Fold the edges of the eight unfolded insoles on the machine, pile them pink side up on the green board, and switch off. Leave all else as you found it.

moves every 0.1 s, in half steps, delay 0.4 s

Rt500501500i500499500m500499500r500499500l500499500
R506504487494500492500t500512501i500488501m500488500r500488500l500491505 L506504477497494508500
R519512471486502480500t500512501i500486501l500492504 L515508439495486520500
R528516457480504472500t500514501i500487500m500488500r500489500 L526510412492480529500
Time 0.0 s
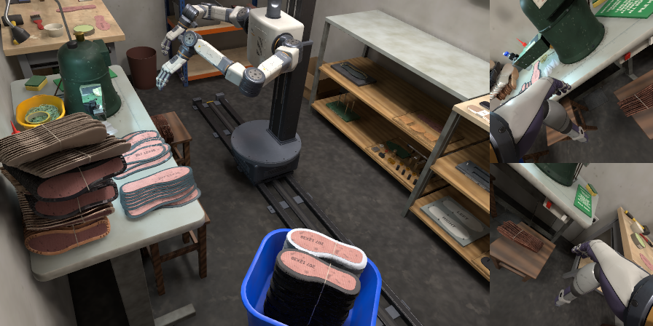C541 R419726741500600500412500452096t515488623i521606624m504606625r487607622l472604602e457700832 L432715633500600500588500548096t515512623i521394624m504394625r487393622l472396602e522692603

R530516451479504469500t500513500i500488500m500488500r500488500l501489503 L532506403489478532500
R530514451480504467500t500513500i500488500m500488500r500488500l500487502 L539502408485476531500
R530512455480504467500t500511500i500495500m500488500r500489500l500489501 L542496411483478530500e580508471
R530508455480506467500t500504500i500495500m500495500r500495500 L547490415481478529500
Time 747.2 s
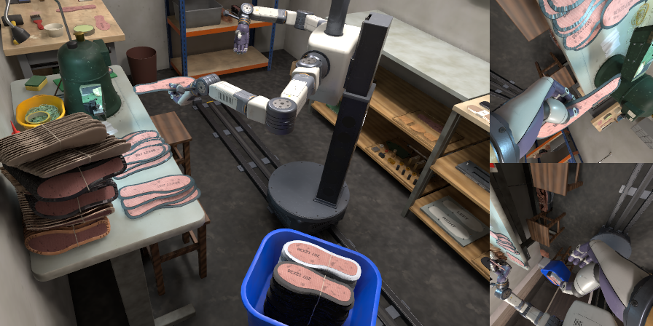C541 R505696708499498400486599499048t515515625i521578625m504578625r487578622l473580609e592680763 L437692579426496567515402510000t516461625i521445626m504448626r488452622l473450609e543666503

L430508391501448498500
L431512393501446498500
L432512392501444498500
L432514392501442496500
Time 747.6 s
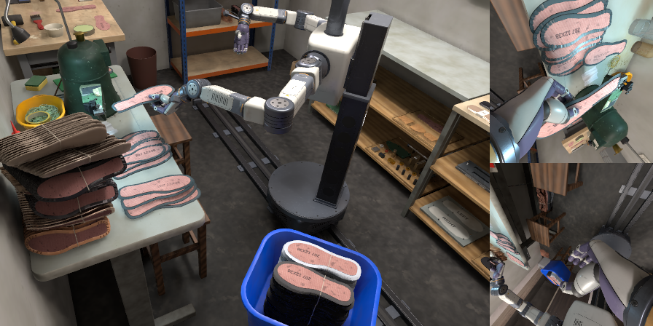C541 R505696708499498400486599499048t515515625i521578625m504578625r487578622l473580609e592680763 L422694556408497539509401513000t516461625i521445626m504448626r488452622l473450609e539666505

Re500502500 L439514402501448496500e440504538
L462510440501466498500
hold
hold
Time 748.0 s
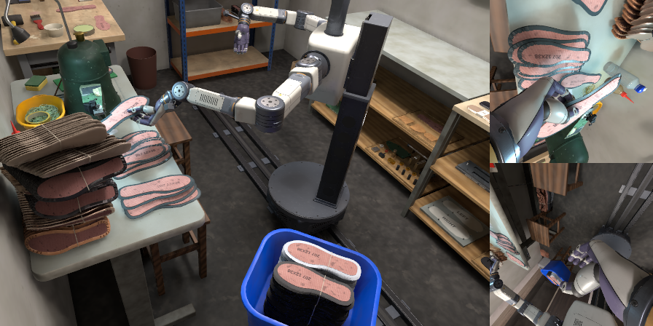C541 R505696708499498400486599499048t515515625i521578625m504578625r487578622l473580609e592680763 L408695533400498503503401515000t516461625i521445626m504448626r488452622l473450609e530669510

hold
hold
hold
hold
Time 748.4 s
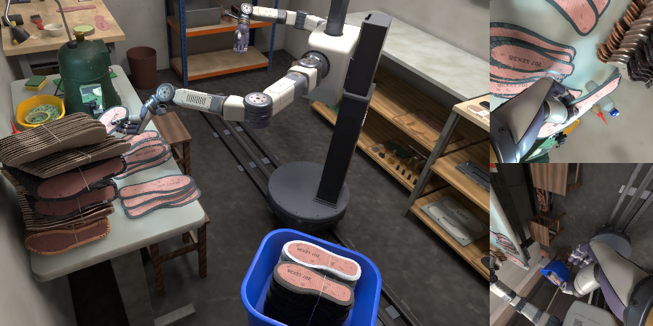C541 R505696708499498400486599499048t515515625i521578625m504578625r487578622l473580609e592680763 L401697522401499484499401514000t516461625i521445626m504448626r488452622l473450609e525668513

L499498502
hold
L497500501
hold
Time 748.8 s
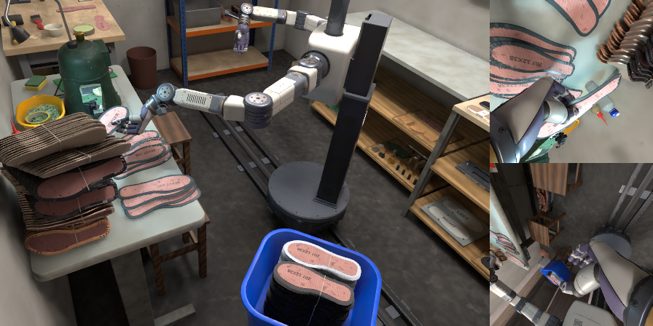C541 R505696708499498400486599499048t515515625i521578625m504578625r487578622l473580609e592680763 L401697522401499484499401514000t516461625i521445626m504448626r488452622l473450609e525668513

hold
hold
hold
hold
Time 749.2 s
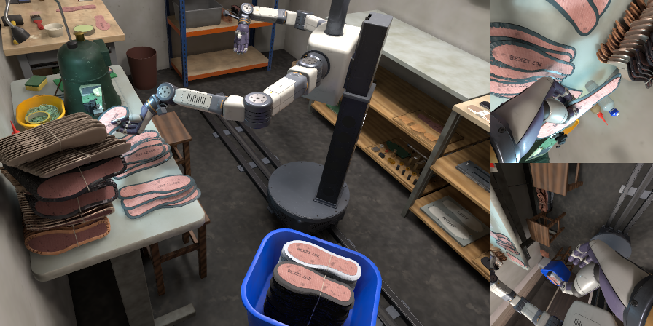C541 R505696708499498400486599499048t515515625i521578625m504578625r487578622l473580609e592680763 L401697522401499484499401514000t516461625i521445626m504448626r488452622l473450609e525668514

hold
hold
hold
hold
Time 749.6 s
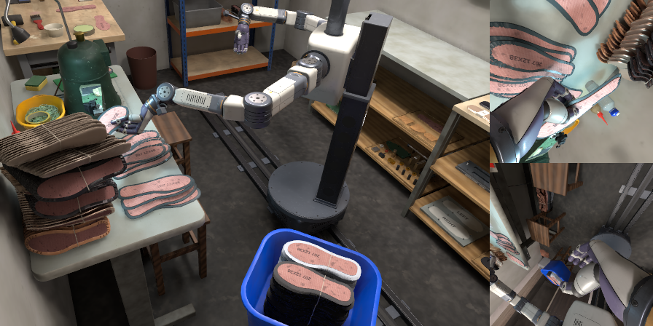C541 R505696708499498400486599499048t515515625i521578625m504578625r487578622l473580609e592680763 L401697522401499484499401514000t516461625i521445626m504448626r488452622l473450609e525668514

L478500490498498499500
L454500480494496500500
L439500475492496499500
L440502473492496499500
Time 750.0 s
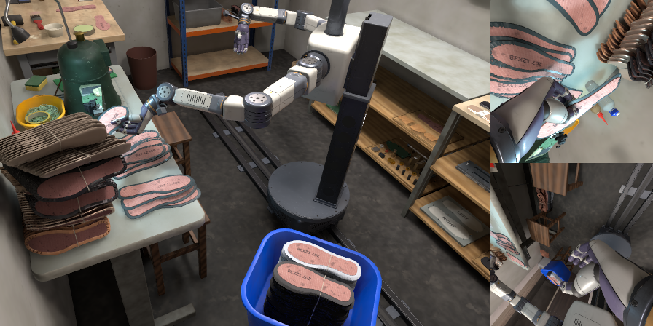C541 R505696708499498400486599499048t515515625i521578625m504578625r487578622l473580609e592680763 L401697522401499484499401514000t516461625i521445626m504448626r488452622l473450609e525668514

L442500473492496499500
L443498476494494500500
L452498485496490501500
L460500493498486499500
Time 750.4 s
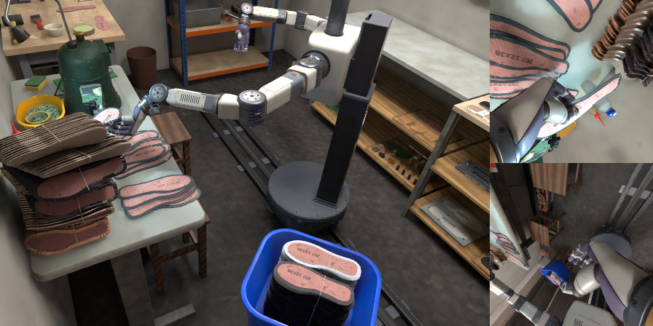C541 R505696708499498400486599499048t515515625i521578625m504578625r487578622l473580609e592680763 L394697519402499482498402518000t516461625i521445626m504448626r488452622l473450609e519669518

L467498497498486499500
L470498500500486500500
L483500511500484500500
L498502523500482500500
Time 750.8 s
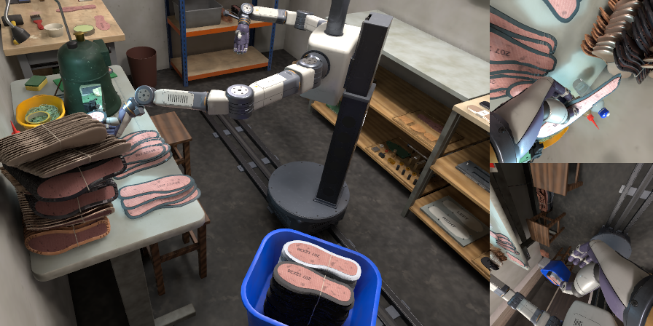C541 R505696708499498400486599499048t515515625i521578625m504578625r487578622l473580609e592680763 L383697514402498478497402522000t516461625i521445626m504448626r488452622l473450609e508670529

L505506521499486502500
L506508513499490502500
L503508510500494500500
L502504511500492500500
